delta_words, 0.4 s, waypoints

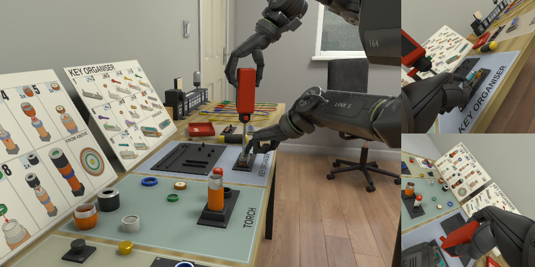R 105 90 765, 0 100 3, -100 0 -6, 36, tips 13 13 105, 18 61 105, 4 61 105, -11 61 102, -23 72 93. L 154 286 760, -15 98 12, 79 20 -58, 0, tips 27 -65 79, 24 -93 102, 5 -34 54, -8 -31 49, -18 -32 46. Base. Camera 307, 0 27 96, 100 1 0

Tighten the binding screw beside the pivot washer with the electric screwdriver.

R down 3 near 1 tipaway 0 close 15t501535489i499480494m500488496r500497499l500502499 L down 5 near 1 tipnear 1 tipright 1t500500500i499507502m500500500r500500500l500500501 B500500500
